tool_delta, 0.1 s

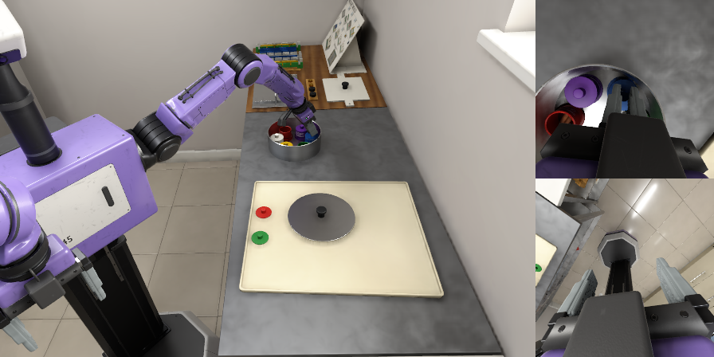R -327 488 292, 0 100 0, -67 0 -74, 94. L 126 789 1213, 39 91 16, 40 0 -92, 14. Base. Camera 857, -4 64 77, 100 6 0

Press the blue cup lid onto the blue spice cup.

R500501500 L494500510500500500486 B500500500
